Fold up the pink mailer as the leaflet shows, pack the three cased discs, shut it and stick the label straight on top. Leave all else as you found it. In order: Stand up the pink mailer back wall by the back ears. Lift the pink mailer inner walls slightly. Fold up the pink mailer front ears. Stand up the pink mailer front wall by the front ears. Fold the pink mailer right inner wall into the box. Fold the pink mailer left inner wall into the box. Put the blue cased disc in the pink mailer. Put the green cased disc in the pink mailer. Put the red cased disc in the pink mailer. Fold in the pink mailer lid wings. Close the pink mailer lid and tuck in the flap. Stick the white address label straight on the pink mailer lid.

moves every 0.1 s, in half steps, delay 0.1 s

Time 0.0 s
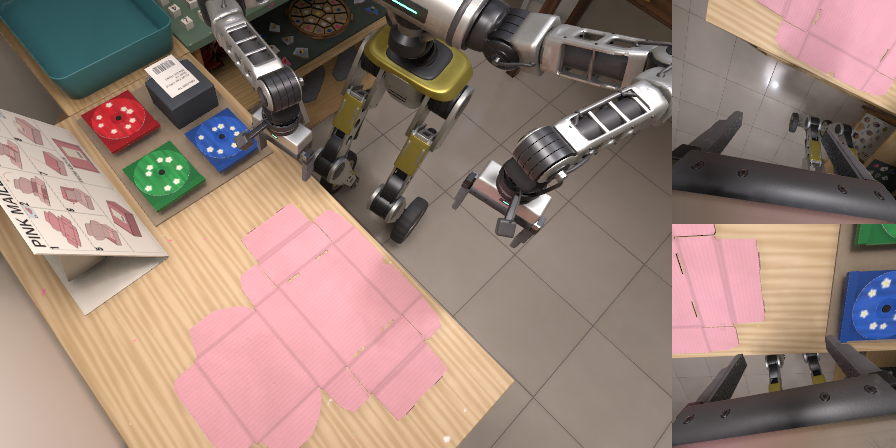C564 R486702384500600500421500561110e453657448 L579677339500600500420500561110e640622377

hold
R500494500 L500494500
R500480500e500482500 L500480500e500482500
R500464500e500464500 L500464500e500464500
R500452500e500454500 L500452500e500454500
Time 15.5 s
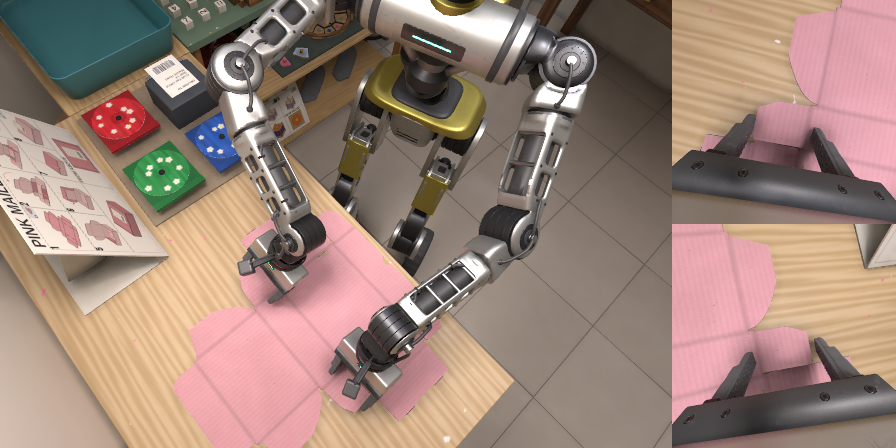C564 R474724325460591488435481573082e465644389 L520724273481591463434515573077e589678335

R504518498486500485503e476500519 L490504512475500472504
R505516497486500485500 L489504514473500473500
R505512497486498485497 L487506515473500473505
R510504493481498480500 L487506518476500474500
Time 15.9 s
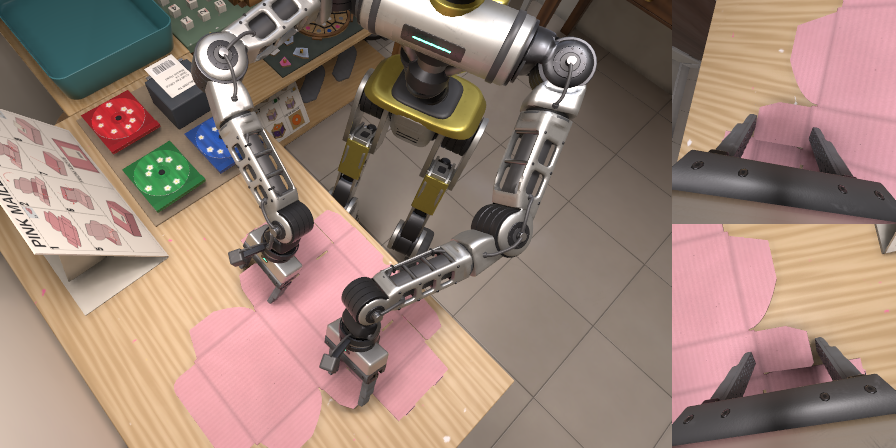C564 R474726325470593477433496574080e459644394 L519721274498583445439543567072e585678336

R510494488475500477492 L487508515476500474500
R508486489471500474500 L493512512485500483500
R512484488469498473484 L494518510498502496510
R512480488469498473500e465502546 L496524506517502512500
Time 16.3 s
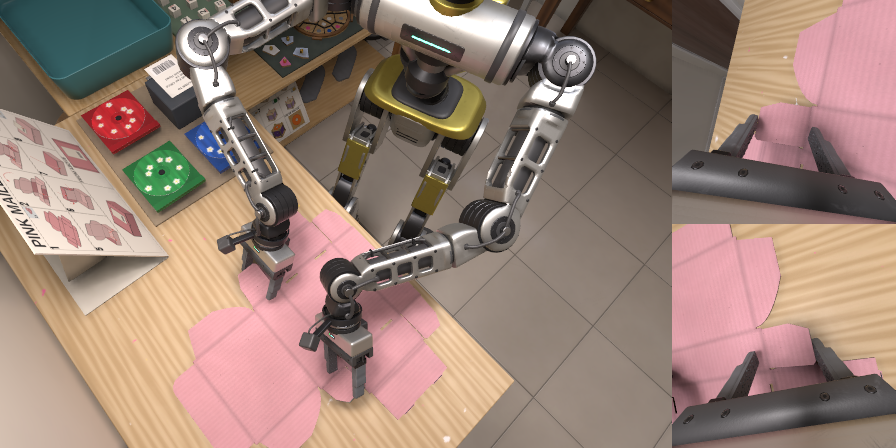C564 R474724325484591461435521573061e450645404 L519719275509574433445559559078e581678338

R520474481471498472483 L495532507531502522500
R522470480478498478500 L497532504537502529500
R523476480487498487487 L501532502534502528500
R523476480 L501528502529502522500
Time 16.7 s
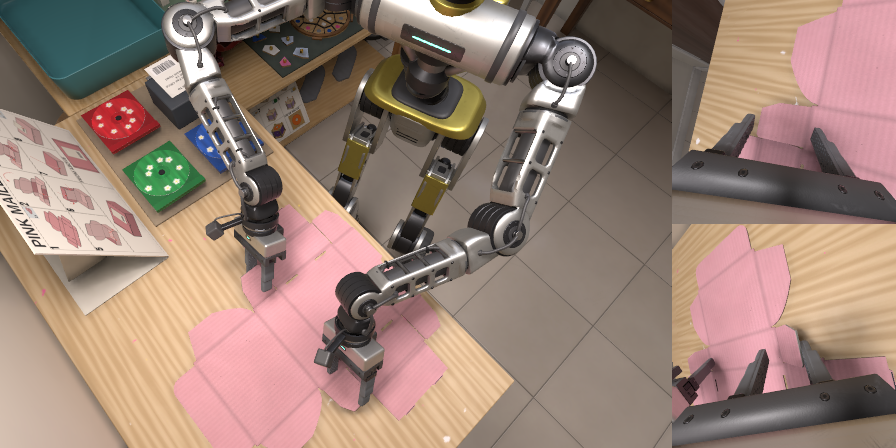C564 R477717322497585447439540568032e446645410 L520722274494586449437536569080e586678336

R517476476496500497500 L503526501521500516505
R519478475 L504524500518500513500
R522486471 L503524501517500512500
R526496467 L503522501517500512500
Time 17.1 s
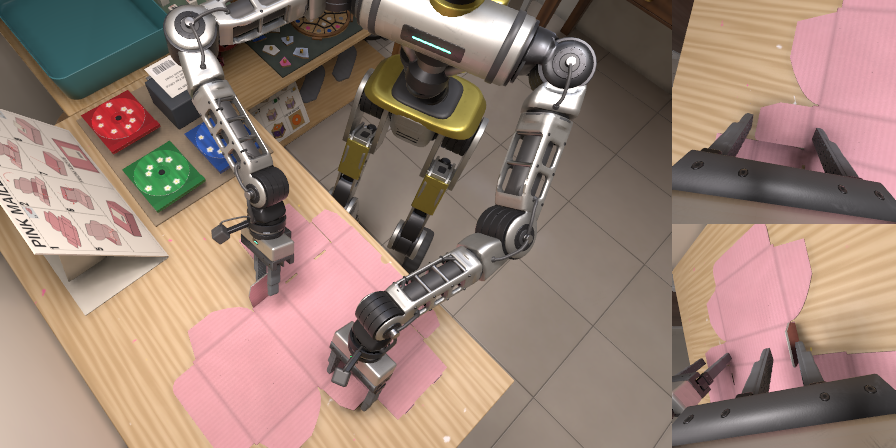C564 R481713317498584446439542568032e448644406 L520724273483591462434518573084e588679336

R527504469 L503520501516500510500
R528514471e526504467 L503518501516500510500
R526520471 L503516501514500511500
R521526474
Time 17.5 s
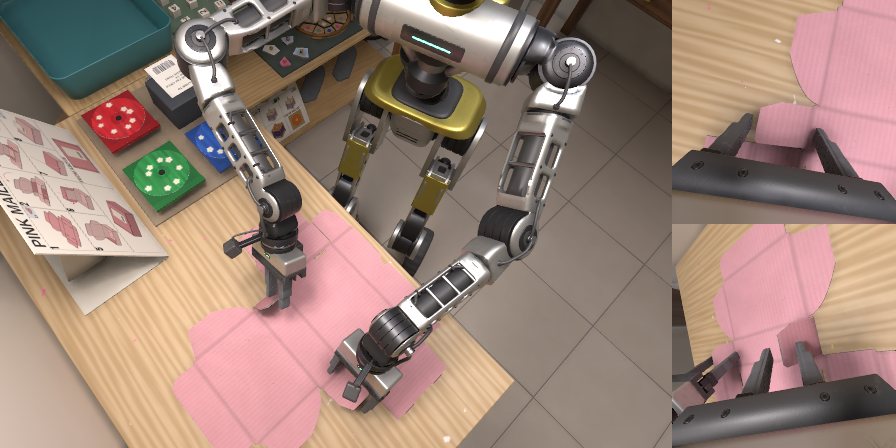C564 R487716310498584446439542568032e453645399 L520726273473592473433502574084e589678335

R517530480 L501510502503500501500
R511528486
R509528491 L501506502502500499497
R505526493 L496500506512500507500
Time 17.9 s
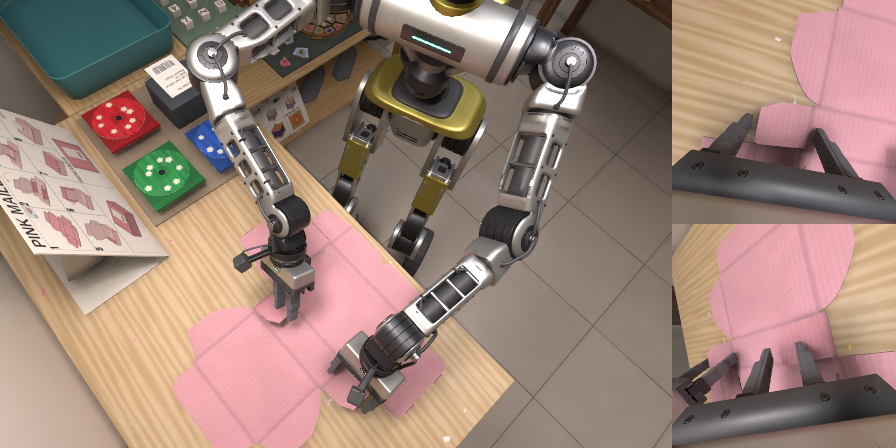C564 R490721308498584446439542567032e457649396 L520726273472592474433501574081e590678335

R503526496 L494494510522500518491
L493486508528500524500
R500512500 L495486507530502525485
L494480505530502525500
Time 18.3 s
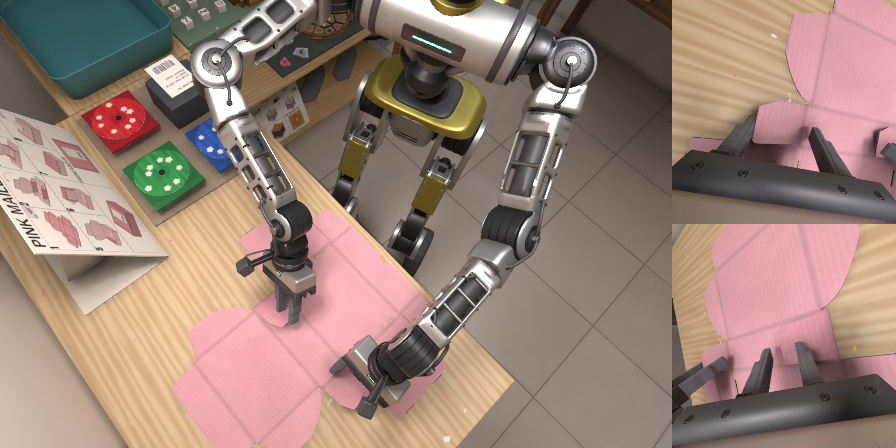C564 R490723307497584446439542568032e458650395 L521723273458590490434478572059e590676334

L486476512528502524485
L485472514521500519500
L483472515512500512488
L486472516
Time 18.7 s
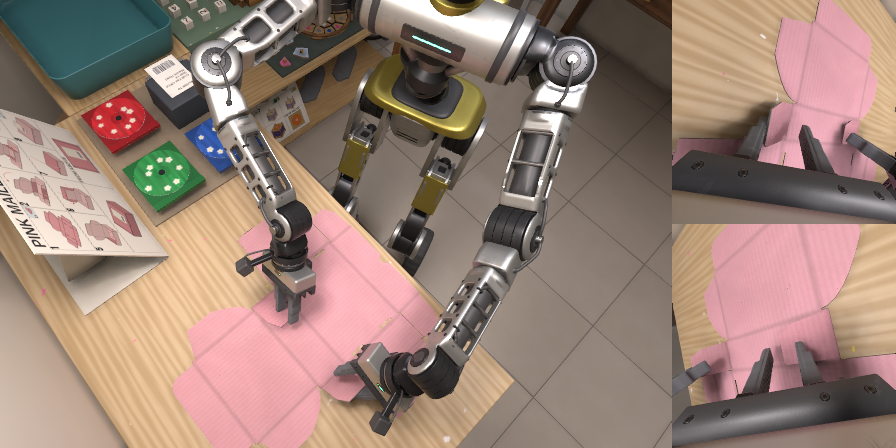C564 R490723307497584446439542568032e458650395 L518718276446584503439459568033e589674333

L484472517
L481480521
L476486523
L472496529e500508504
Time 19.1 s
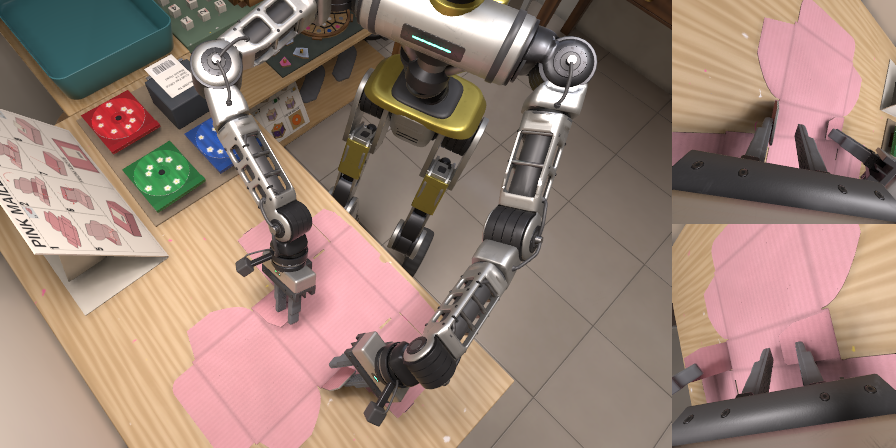C564 R490723307497584446439542568032e458650395 L514713281446584504439458567033e589676334

L470506530e498510505
L474516529
L476522528
L478526524
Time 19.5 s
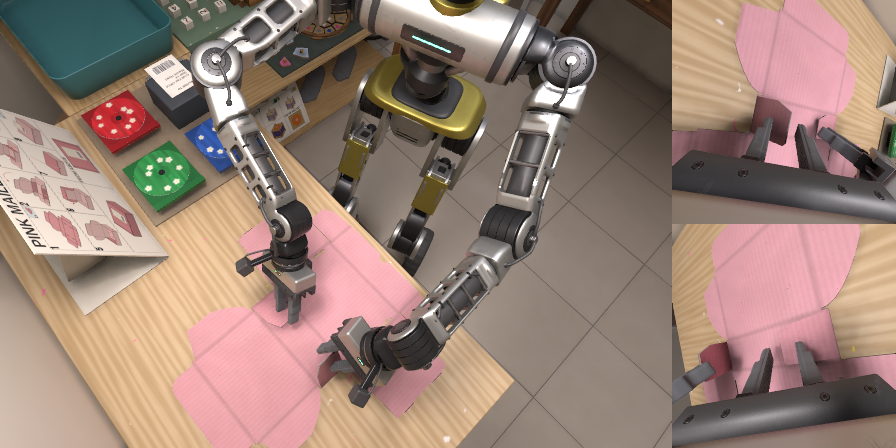C564 R490723307497584446439542568032e458650395 L508715287446584503439458568033e588679336

L481530521
L486530512
L490528507
L496528504
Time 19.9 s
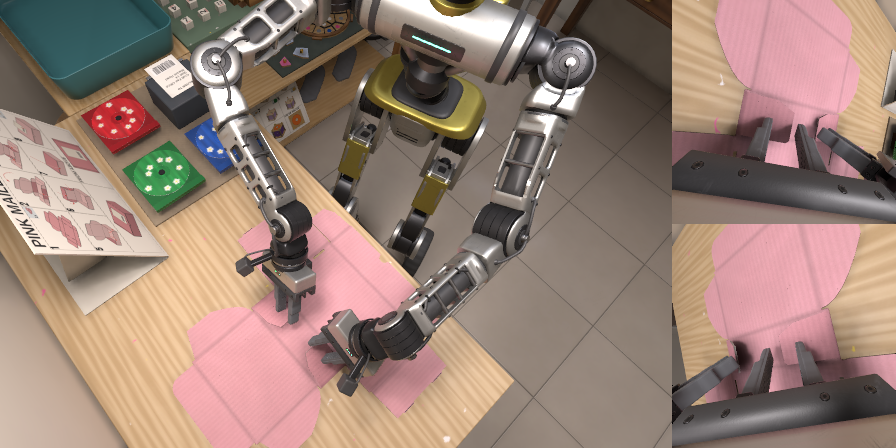C564 R490723307497584446439542568032e458650395 L505721290446584504439458568033e587681338

L497526504
L500516500
hold
L500512500
hold
R502510499 L500510500
R496494500508496498500 L497494499501500493500
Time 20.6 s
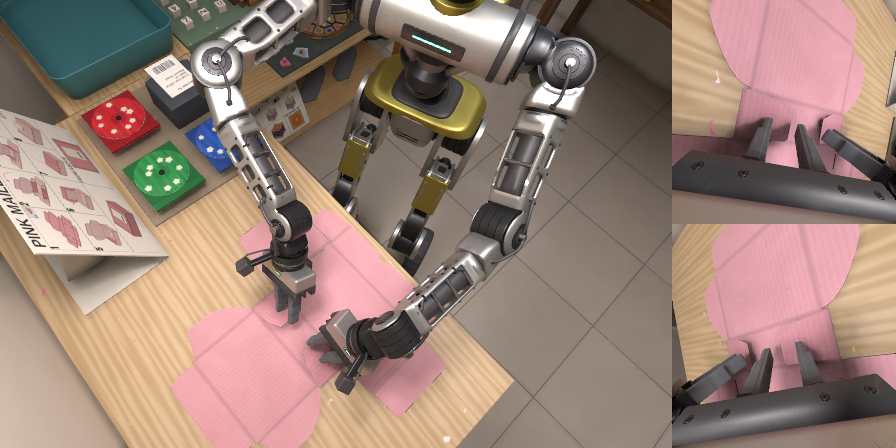C564 R490723307497584446439542568032e458650395 L505723291446584503440458568032e587682338

R489478501515492499497 L496478497499500485497
R481466507521492503500 L504466489496502479500
R481468516525494505495 L513466485493504477495
R481476521528496506500e509468491 L518476478491504473500
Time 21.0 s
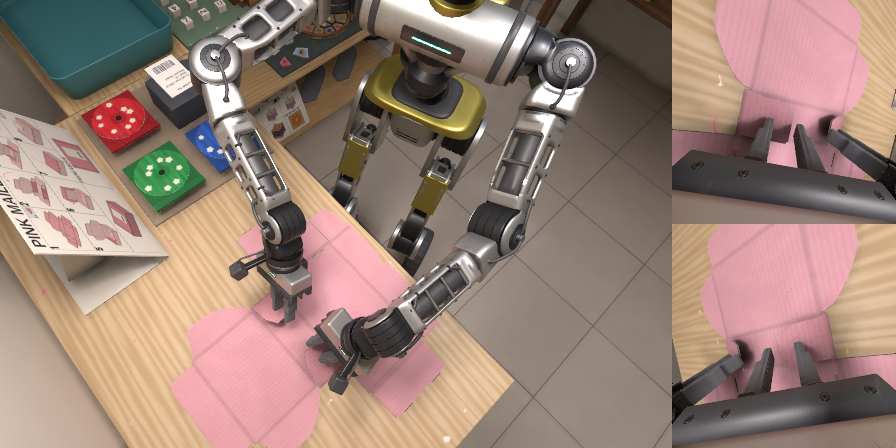C564 R487718308498590456436533569024e458645394 L505718289456590502436467569024e582675336

R477482525528496506495 L522484473490504471495
R475488526529498508500 L524488472490504471500
R476496528529498508495 L525494474489502474495
R475508526529498508500 L523508471489500474500
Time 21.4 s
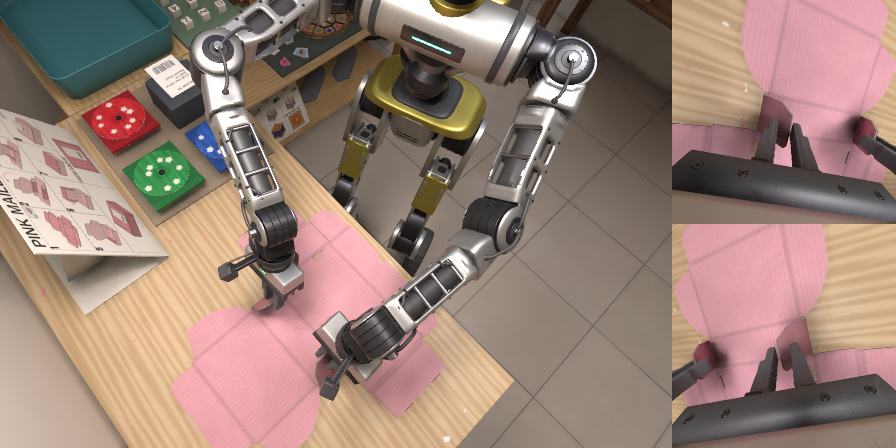C564 R482715314494597478432512573014e461642392 L511714283477597495433487573014e577666334

R471516523527500509500 L522518471489500474500
R483514515517500507500 L513512480493500481500
R494506505
hold
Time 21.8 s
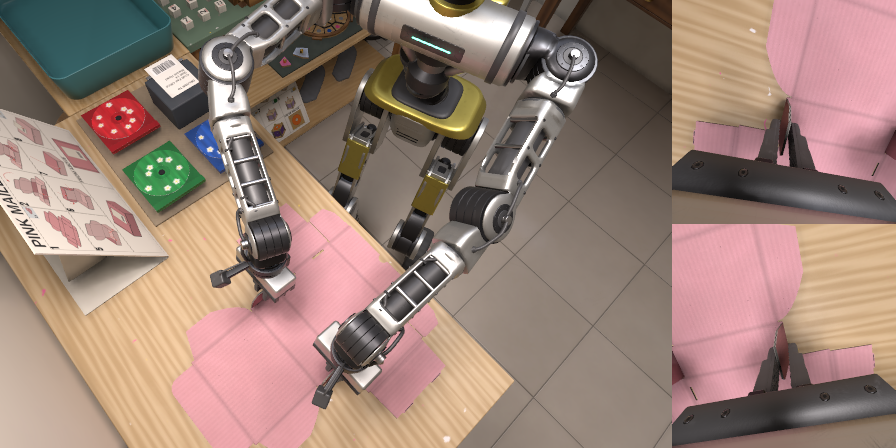C564 R478717318489599491432500573014e464643389 L514717279490599491432500573014e569660336

R500502500500500500496 L500502500500500500496
L500502500
R500500500500500500497 L498500501500500500497
L498500501500500500497
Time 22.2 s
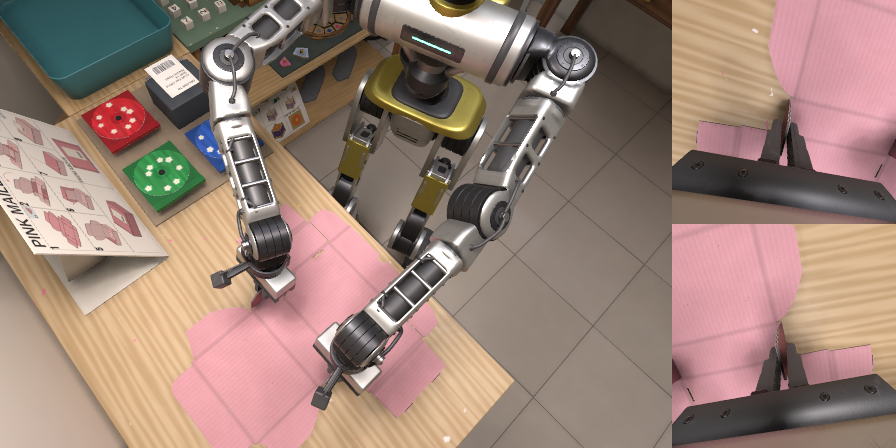C564 R478717318489599491432499573004e464643389 L514717279490599491432500573009e569660336

R500500500500500500497 L500500500
R500500500 L500500500498500501497
L500500500499500503500
R498500501496496504500 L503500505495498507500
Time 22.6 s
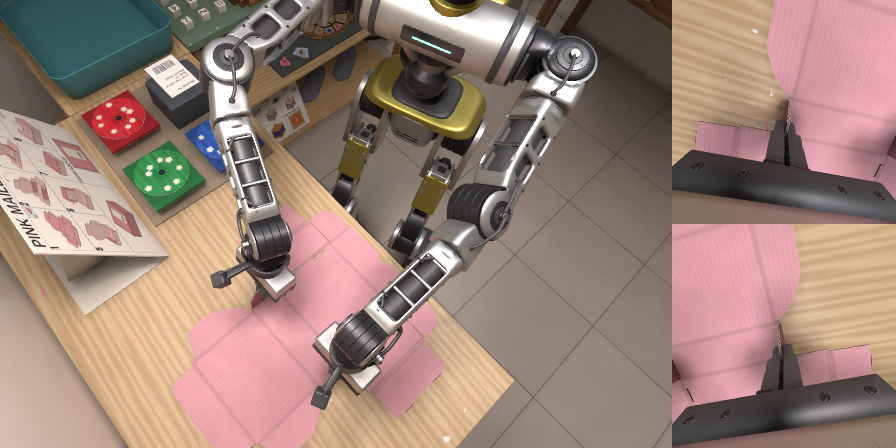C564 R478717318489599491432499573002e464643389 L514717279490599490432500573002e570660336

R496498502491494509500 L505498511490494512500
R497498504487492511505 L507498514487492513500
R496498502487492513500 L507500514487492513505
R495498503487490513500 L508500516486492516500
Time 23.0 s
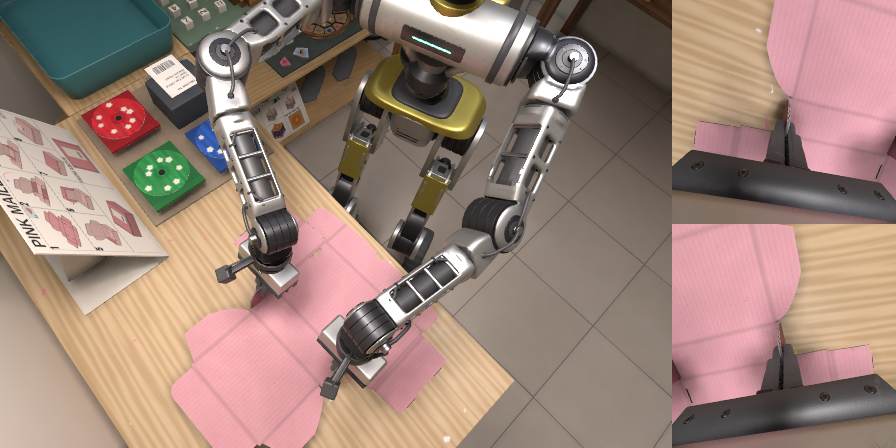C564 R478716318483597483428500570002e461640392 L515716281484597482428501570002e583672334

R497500504487490513500 L508500516486492516500
R496500504485492514500e491482509 L507500519486492516500
R496498504485492514500 L507500519485492514500
R496500504485490514500 L507500519485492514500
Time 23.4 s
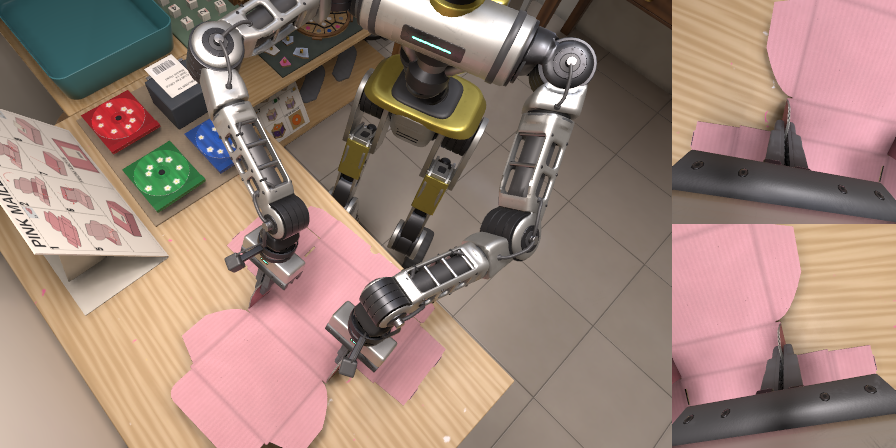C564 R477715319475592471424500565002e459637394 L517715285475592470424500565003e593681335

R494500505483490515500 L505502520483492515500
R496500506481492516500 L505502520481492516500
R496500506481492516500 L508502521481492516500e541526515
R496500506480492514500 L508502521481492516500
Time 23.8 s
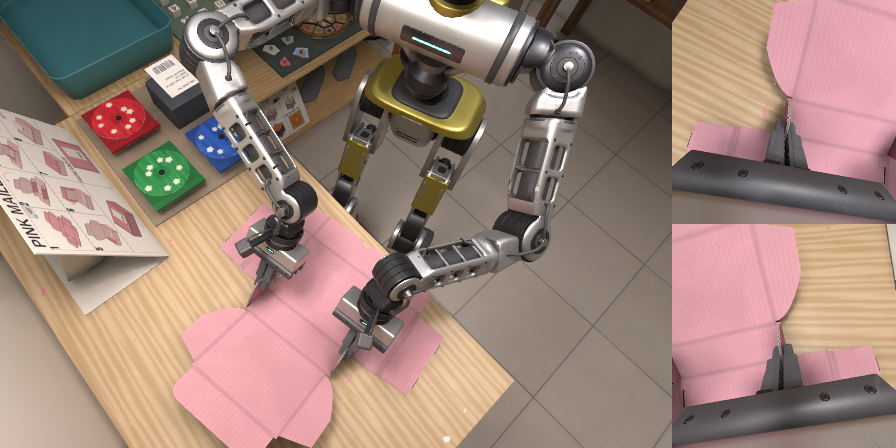C564 R477715320468584457420500560002e456636396 L519715289468584456420500559003e602687339

R496502506480490514500 L506504521480492514500
R497502508478492515500 L507504523480492514500
R495502509480492514500 L506504526480492514500
R497504513482488513500 L510506533481488512500
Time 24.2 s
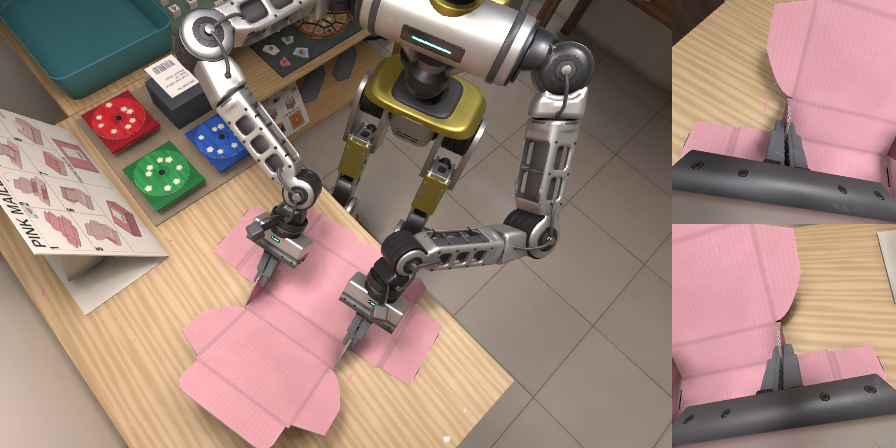C564 R476715322463573442416500554002e454638399 L520714293463573442416500554003e609693344

R498508519483486511500 L511510544482486509500
R503512523489490505500 L512516543492490506500
R509520527 L513522536501498502500
R513528527 L514530529
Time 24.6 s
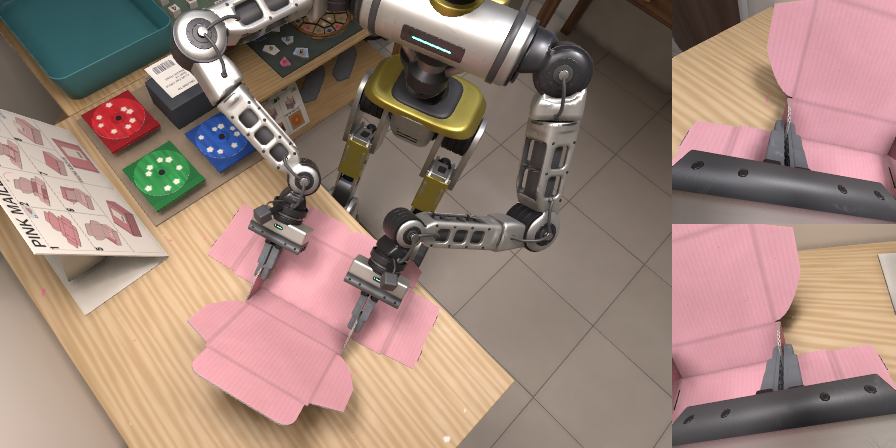C564 R477715326463563431412500547003e451641402 L523715301463562431411500547003e613698350

R514538529e496532506 L514540529
R513546527509500496505e494536510 L511548526508500494505
R512548523e496528506 L510550520508500494500
R508548516 L506550513
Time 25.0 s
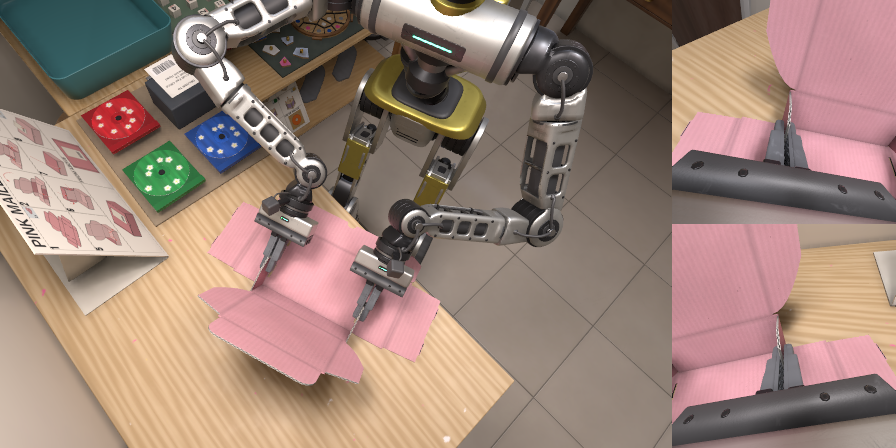C564 R479718331462561431412499547003e450646404 L526718306463561430411500546003e616700353

R505546511 L504550509
R503538505 L501540502
hold
hold
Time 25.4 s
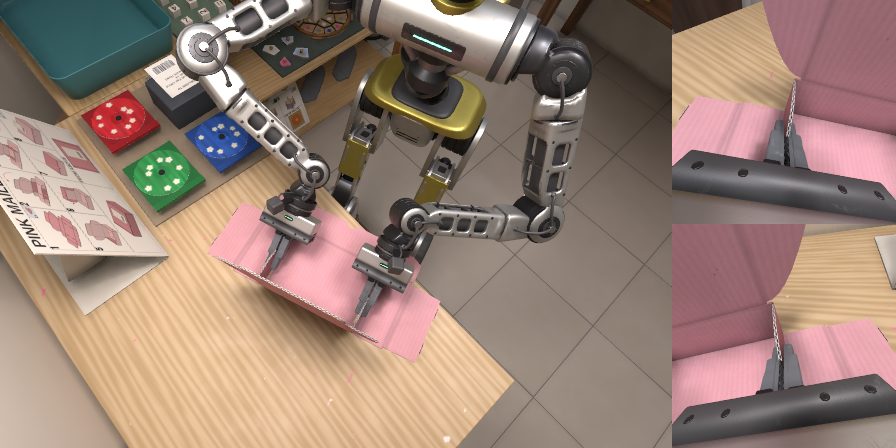C564 R480723333463562431412500548003e450649403 L527723308463562431412500547003e617702355

R498512496 L498516496507502496500
R496500496518500491500 L496504493517502489500
R494486492530500485500 L495490489530500483500
R493482490535500480500e498444496 L494484487535500480500
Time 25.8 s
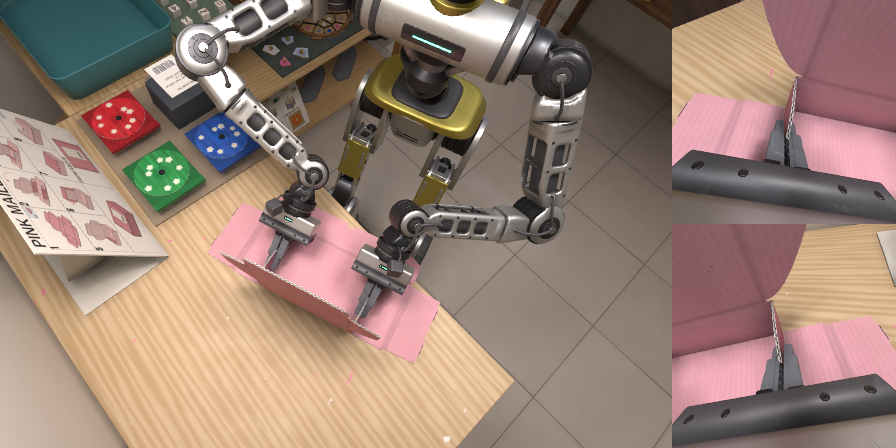C564 R480723333465569437412499547003e450645404 L526722308466569436412500547003e614700351

R495482489535500480500 L496484488535500480500
R496484491535500480500 L496486488535500480500
R496486491536500482500 L495488489535500480500
R495488489534502483500 L494488487535500480500
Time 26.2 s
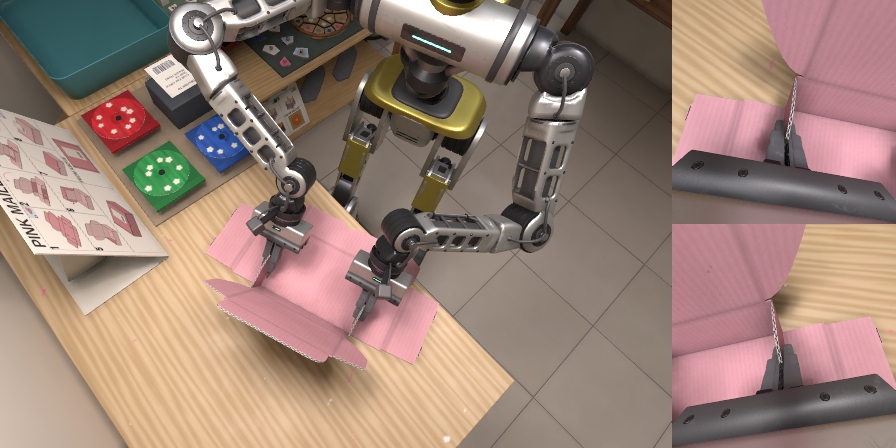C564 R479719330478589460412499547002e451636402 L525719306478589460412499547003e603694345

R495490489533502481500 L494490487535500480500
R494492487533500481500 L494492487535500480500
R494494487533500481516 L495492489533500481516
R498496492521500488500 L496496493522500487500
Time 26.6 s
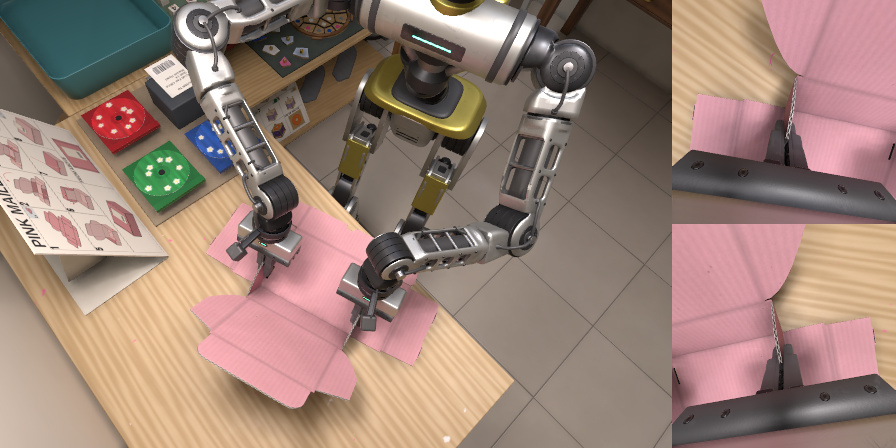C564 R477717328490598482412499547003e455637398 L524717303489598481412499547003e591686340

hold
hold
R502498504500500500509 L502498504498500501509
R514484529 L516484528e521508496
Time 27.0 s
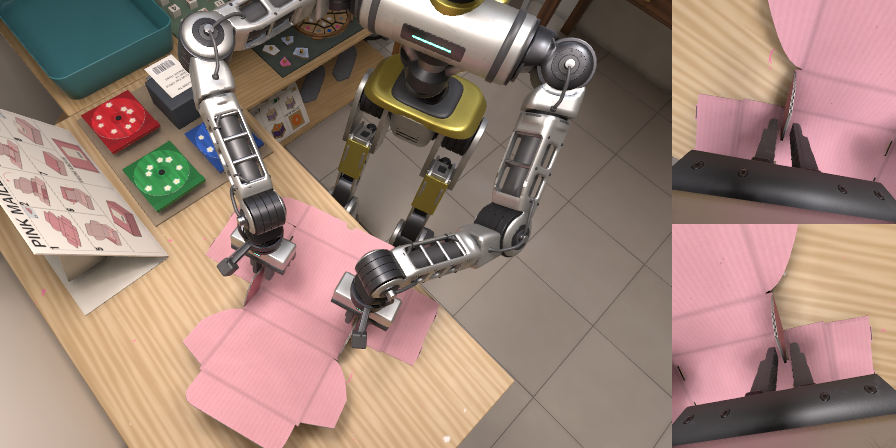C564 R478717327494599488412500547028e455637397 L524717303493599488412500547028e589684339

R527468558500500500524 L535468552500500500524e546506489
R505470573496500502500e463464552 L559470542498500501500e576494478
R467486572496500502524e455476567 L578486513497500504524e602478472
R439502566496502500500e451492578 L588502488498500505500e616468474
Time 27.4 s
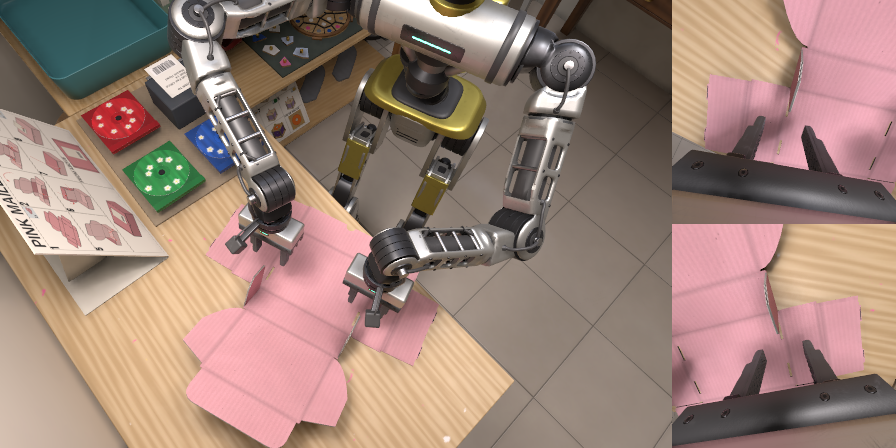C564 R479711339493599486412500547066e448631407 L533712310492599486412500547066e604683336

R429512560493500499509e454502583 L590512475498500505509e611476490
R431530545493500499500 L578530468496498506500e591494508
R437548531494500501500 L559548466496498506500
R461540515 L534540474
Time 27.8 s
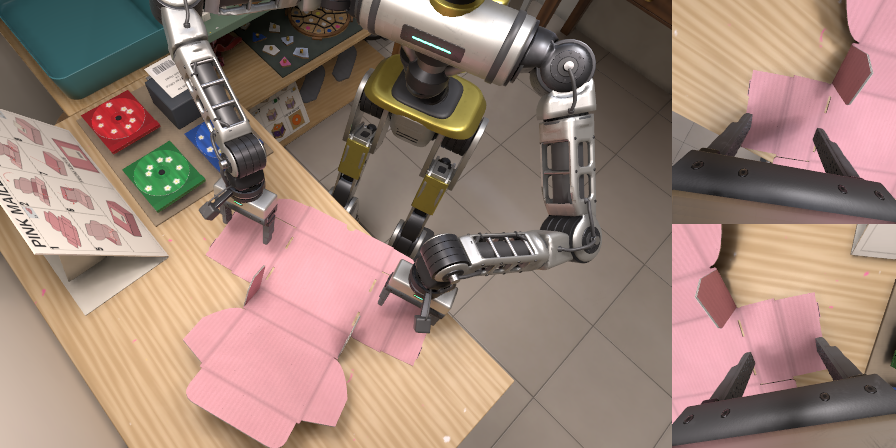C564 R465715351493598482412503547085e440634422 L550716305488598484412497547085e624681336

R485516505 L514516488
hold
hold
R501526502499500498500 L501524506
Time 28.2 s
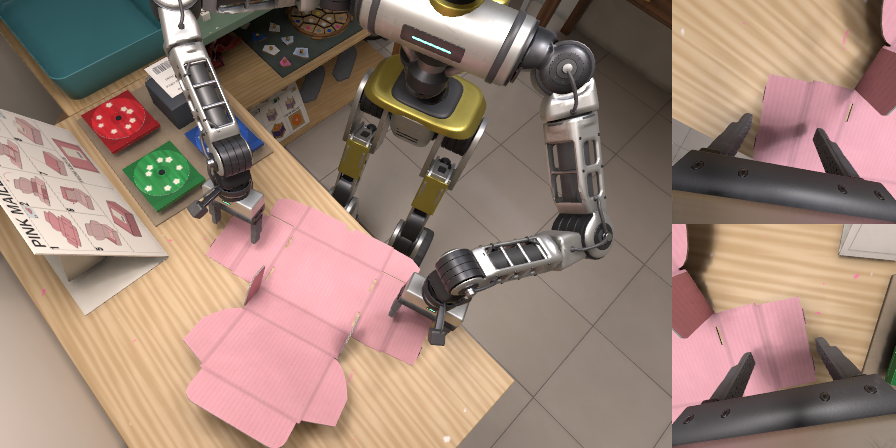C564 R461719352493598481412503547085e440635423 L553719303487598484412496547085e626681337

R501548502497498499500 L503546510
R500552500 L502550508
R500536500 L501536502
R500520500 L500520500
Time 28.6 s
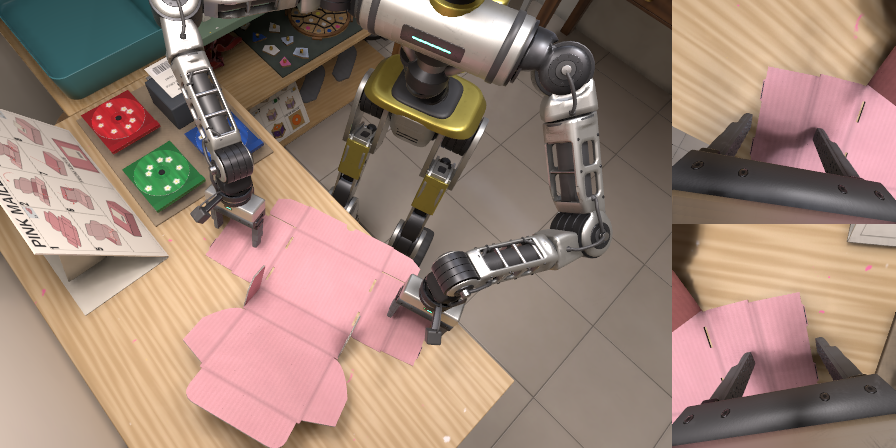C564 R461727352493598479411503546085e440639421 L553727304487598483412496547085e627684339

hold
L500518500502500499500
R500518500501500497488 L498518501502500499488
R505516497 L495518503
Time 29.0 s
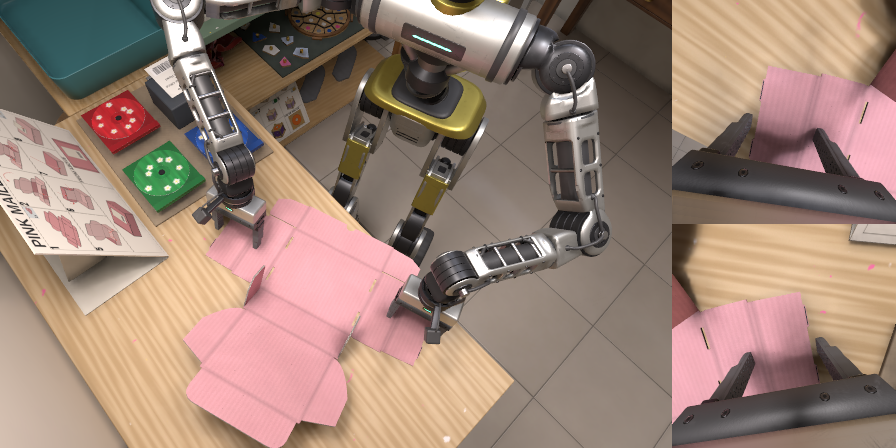C564 R462727352493597479411504546077e440639421 L553727304487598482412496547076e626684339

R507518496 L495518503
hold
hold
L494516505498500492500
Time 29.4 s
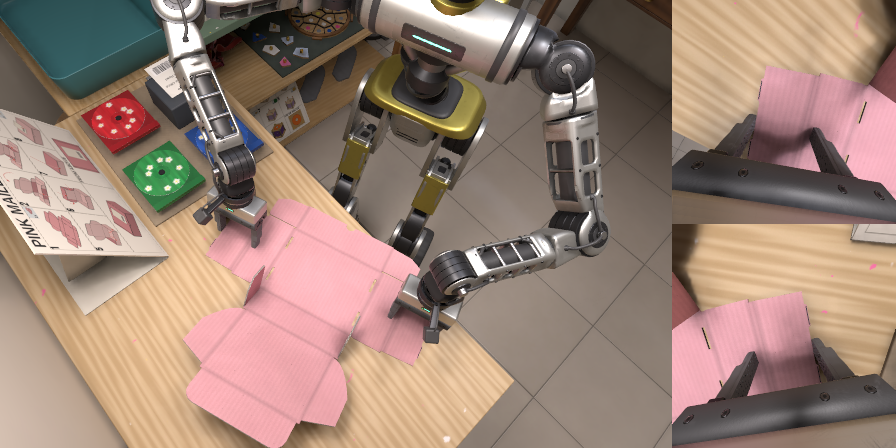C564 R462727352492598479411503546075e440639421 L553727304487598482412497547075e626684339

L494512505495500485497
L492508506490500476500
L492506506487500469496
L490504507485498465500
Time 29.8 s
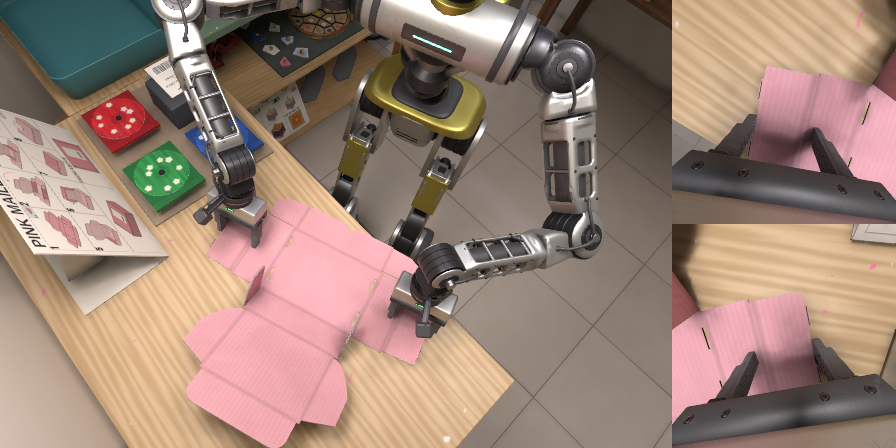C564 R462727352492598479411503546075e440639421 L552725304505596473413517546075e620683337

L489504505483498466500
L487504506484498468500
L487504506484498468493
L487506509484498468500
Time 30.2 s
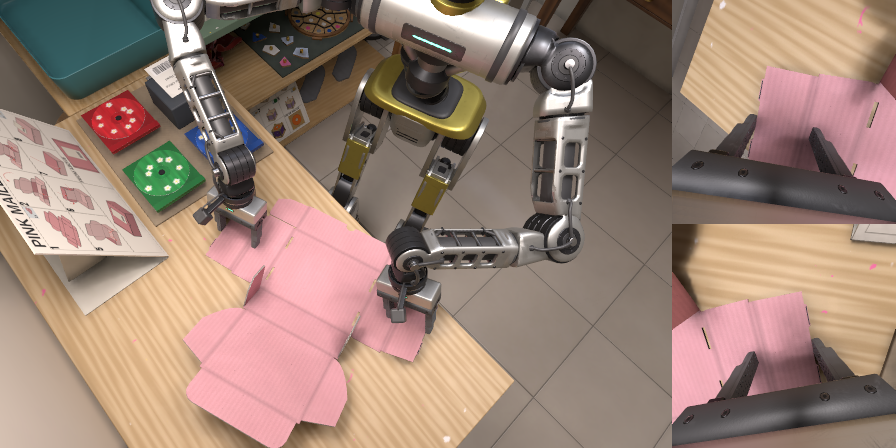C564 R462727352492598479411503546075e440639421 L551722305525589463419540542071e609682335

R507516496502500499500 L483508511485500465494e438478488
R507514496504500504500 L481508512486500467500e434446475
R509510496508500512497 L483510511487500469500e435436477
R509506496512500521500 L487514509492500484500e456458488
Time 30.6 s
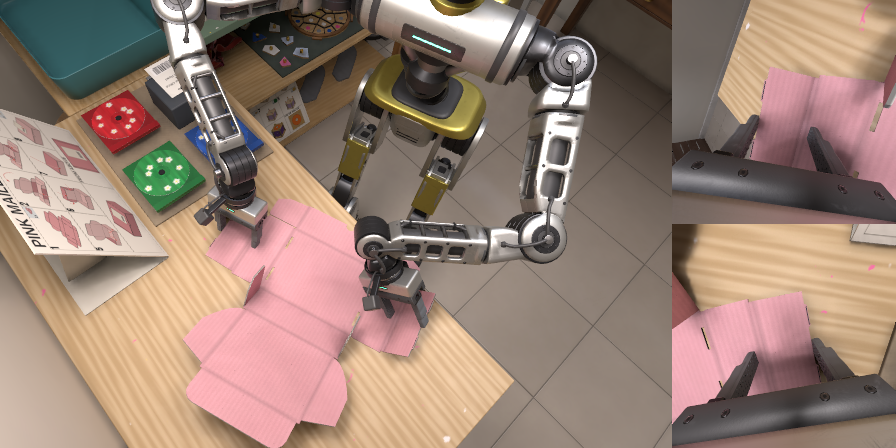C564 R462727352488598481411498546075e441639419 L550720306546574452432565535067e596672330

R511504495518500527496 Le487488497
R511502495520500532500e539486429 L496522502511500517500e522490491
R513502494519500533500e545488429 L501526502518500531503e551486486
R514502493518500531500 L503530501521500539500
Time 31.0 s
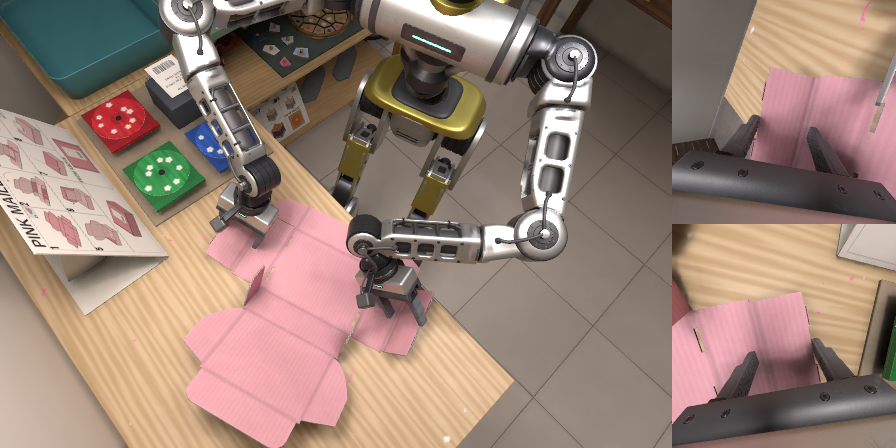C564 R462724351464593495416469544074e448635407 L550721305539581455426556538069e599667328

R514504493518500531493 L501528502523500538509
R516504492518500531500e550516439 L503528501522500536500
R518506491518500531494e550530444 L501530502520502535509
R518508491517500530500 L503528501520502535500
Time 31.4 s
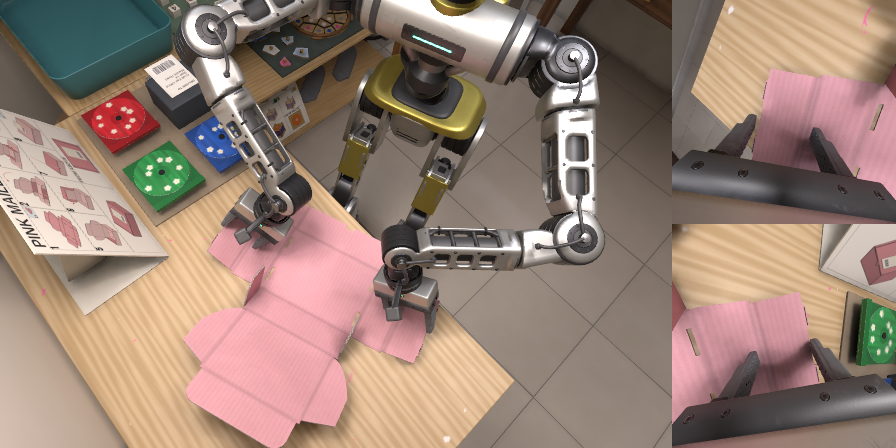C564 R463721351444582506425446540069e457636395 L553723304519592465416534543081e614668327

R520510490516500528500 L499530503521502534500
R516512492510500515500 L499528503521500534500
R512516496500500500500 L497518504518500531500
R506522499491498482500 L496476506512502521500
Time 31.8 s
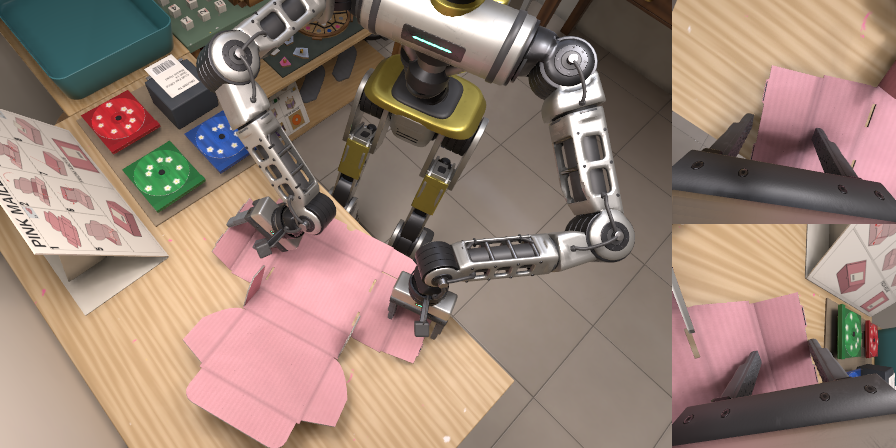C564 R465720350432572512435433535067e465639389 L553726304495597478411506546083e627669330

R503526501484498468503 L494434514506502508503
R497528504480500461500 L492432542503500501500e505474491
R497528504480500461509 L489464577504500500500
R496528504481500462500 L490488597505500502500
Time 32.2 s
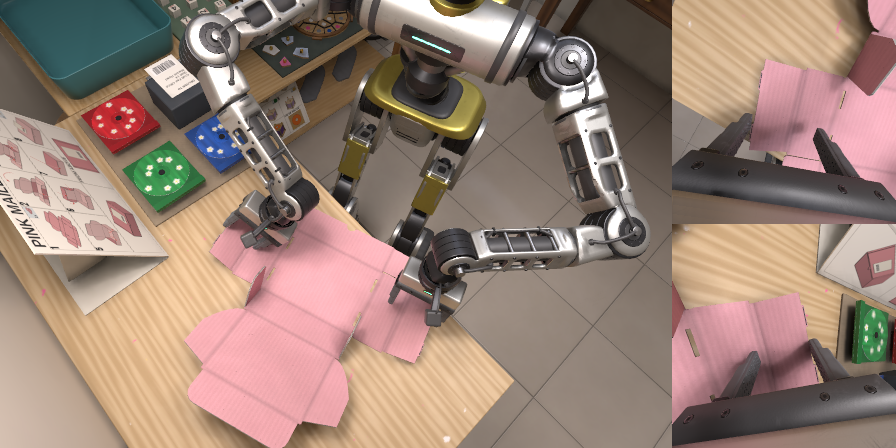C564 R463722351453588500420457542075e454637399 L552714316491598482412500547086e629665329

R494528505482500464515 L489502599505500502500
R493526508483500466500 L490524588505500502500
R495528507483500466500e464514558 L490540570505500502500
R495526507485500465500e469512558 L495530538
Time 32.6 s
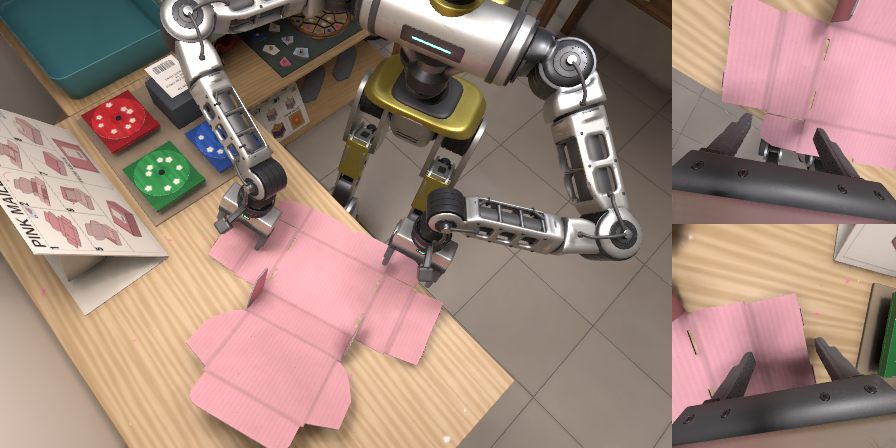C564 R462725351474596489413482546083e444639413 L550718332489598485411497546086e627670331

R496514506487500469500 L497512513
R499472507493500481500
R508430507
R540432518499498498500
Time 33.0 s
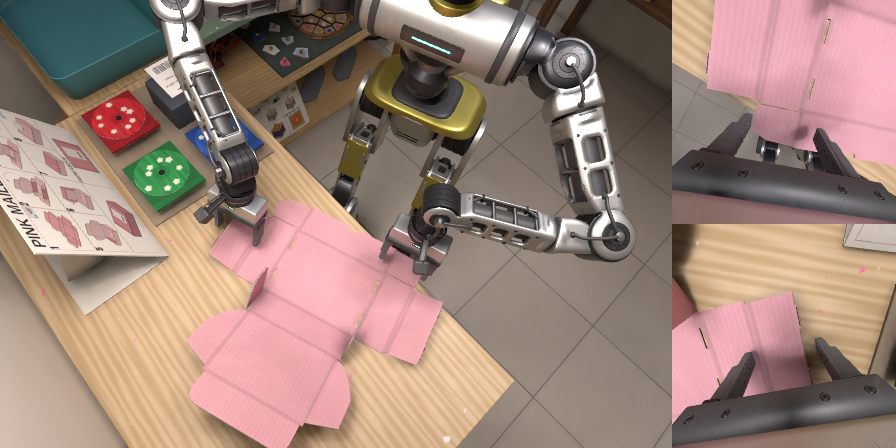C564 R462719352490598482412499547084e440637422 L549720334489598486412497547086e627671331

R570464537500500496503
R586488547502500495500e503488496
R590500547502500495500e506490486
R580522541e507510479
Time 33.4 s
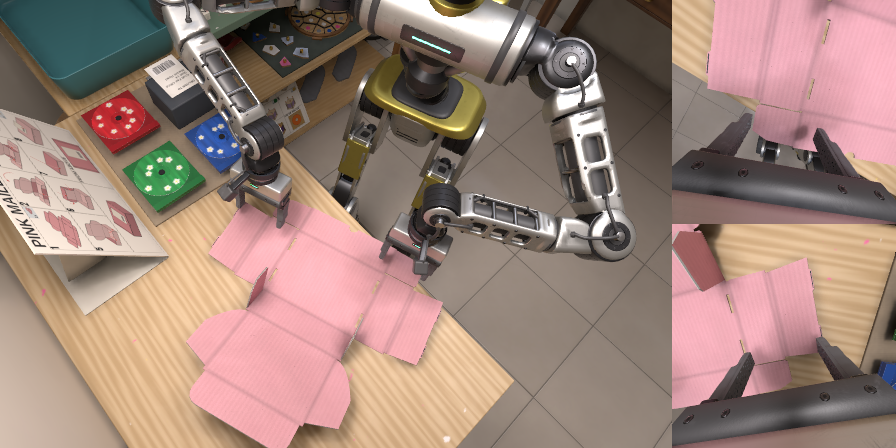C564 R479714361493598482411502546087e440634422 L549720333489598486412497547086e627671331

R563538533502500495500e505522479
R537530520
R512512507
hold
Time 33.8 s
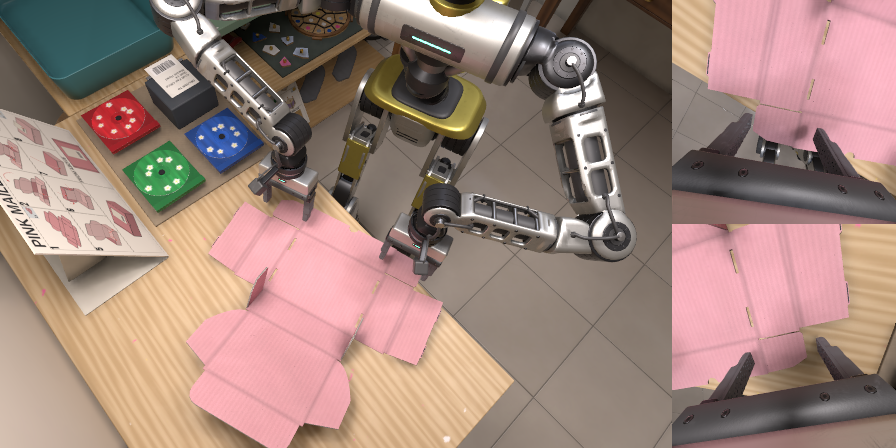C564 R488720366495598483412503546087e441637419 L549720333489598486412497547086e627671331

hold
R504526496 L504526498502500499500
R507548492 L508548494
R506550495 L506550495
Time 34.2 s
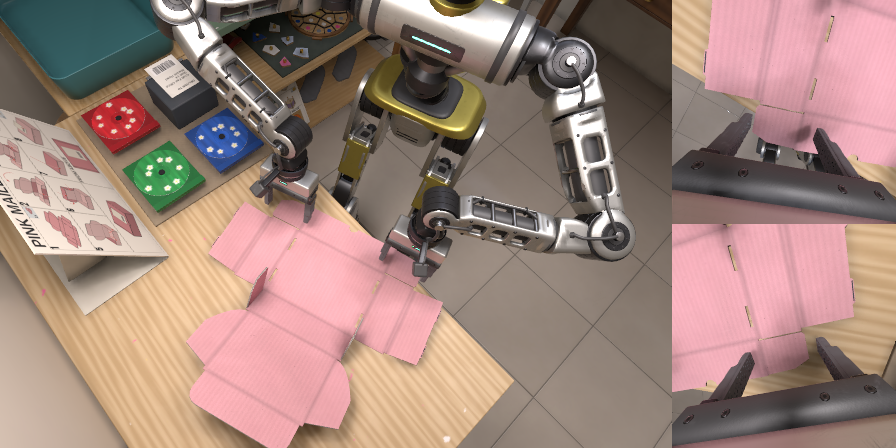C564 R488725365495598483411503546087e442640417 L550725333489599486411497546086e628672332

R503534496 L504536498
R500520500 L500520500
hold
L501518502501498497500
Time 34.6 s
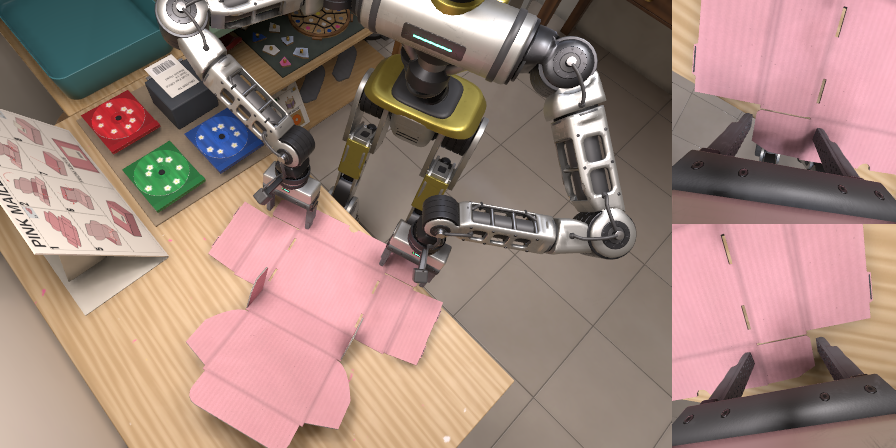C564 R489727365494598483411503546087e442642416 L550727332487598486412495547085e629673333

R500518500501500497488 L501518502500498496490
R505518497 L496516504
R509518496 L493518504
hold
